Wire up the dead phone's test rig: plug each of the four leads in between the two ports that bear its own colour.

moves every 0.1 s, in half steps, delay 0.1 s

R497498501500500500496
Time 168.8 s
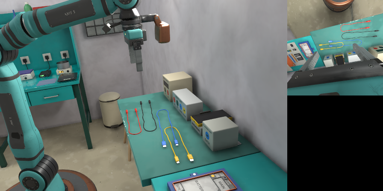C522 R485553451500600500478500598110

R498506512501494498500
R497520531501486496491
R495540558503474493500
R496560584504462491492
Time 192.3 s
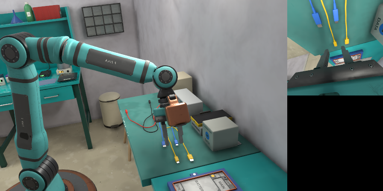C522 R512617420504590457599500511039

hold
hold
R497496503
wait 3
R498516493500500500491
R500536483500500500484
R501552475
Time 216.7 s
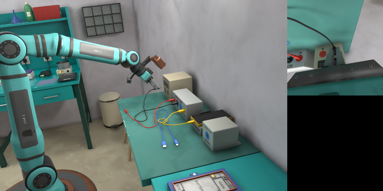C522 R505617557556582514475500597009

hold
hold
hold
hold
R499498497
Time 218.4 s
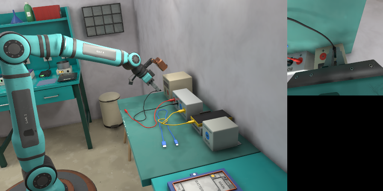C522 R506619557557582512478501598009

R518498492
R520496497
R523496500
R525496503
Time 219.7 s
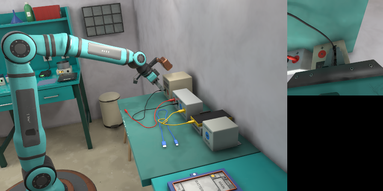C522 R512619557555583512478500598009

R497498497
hold
hold
R497498497501500498515
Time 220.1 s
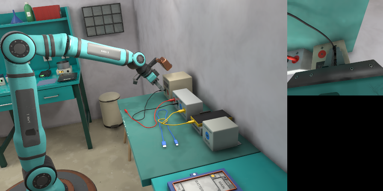C522 R512619557556582512478500598009

hold
hold
hold
R498496499
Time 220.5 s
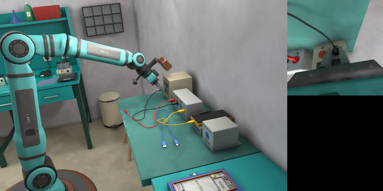C522 R512619557557581513478500598024

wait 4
R498496499
hold
hold
R486478497500494500500
R472458494500486500500
R453444478500470500500
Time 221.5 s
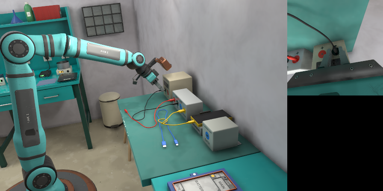C522 R512618557557581513477500597024

R438446460500452500504
R431462444502440501500
R432478436502434501506
R433490434502432501500
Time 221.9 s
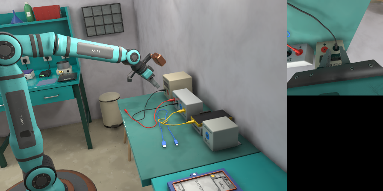C522 R503611552552582524457500590028

R432494432500430500500
R429496428500428500500
R424496423500424500500
R423496420502422501505
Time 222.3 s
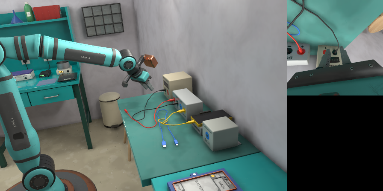C522 R493610541539582542427500568030

R419498419502420501500
R420498417502420501500
R418496416500420500500
R418500416500420500504
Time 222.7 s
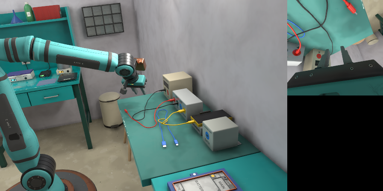C522 R480610528518581555405500531035

R419508420499420502500
R429520433499426502500
R443534457499434504500
R459542478499448504500
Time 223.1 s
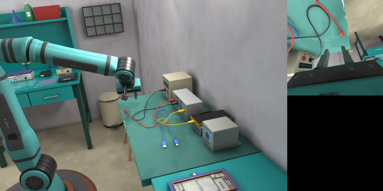C522 R468611516494581558401501489039

R474538495497464503500
R485526501497480501500
R493514502497490501500
R495508502
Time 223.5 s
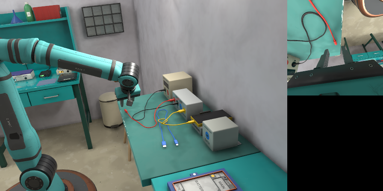C522 R463617513480581554406500465039

R497504501500498500500
hold
hold
hold
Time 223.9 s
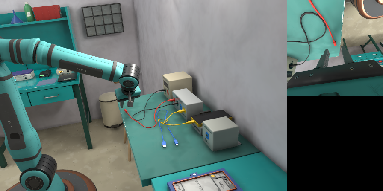C522 R463618513479581554407500464039

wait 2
R494514511500500500491
R490532522500500500483
R488548532
R487552536
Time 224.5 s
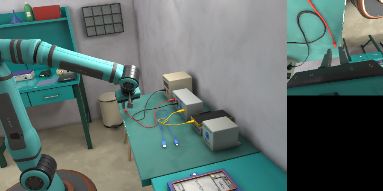C522 R462621515479581554407500464022

R489542530
R490530522
R493516512
hold
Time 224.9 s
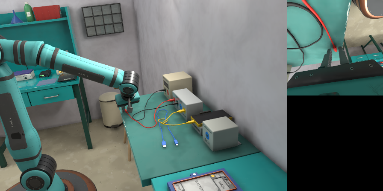C522 R460628520479582554407500464022

R497502501
R498500499500498500478
hold
hold
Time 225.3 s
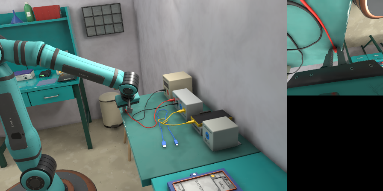C522 R460629520479581554407500464010

hold
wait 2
R498476499500506500500
R500450500500512500500
R505414504500522500500
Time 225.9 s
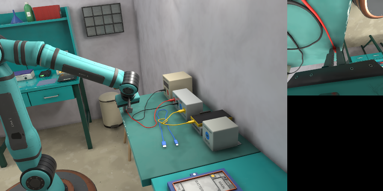C522 R460627520479581554406499465009

R514394509501532498500
R531406520501548498500
R550432532501562498500
R564464539501572498500
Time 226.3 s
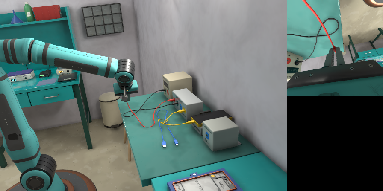C522 R465612523493582557401499488009

R574482543501578498500
R576492543501578498500
R577496544501580498500
R577496544501578498500
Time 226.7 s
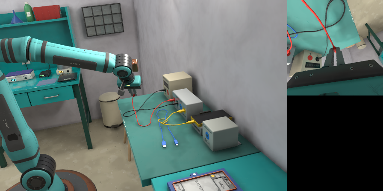C522 R477610530516582555405499530009

R576496541501580496500
R576498541501578496500
R574498541501578496500
R573498540501576498500
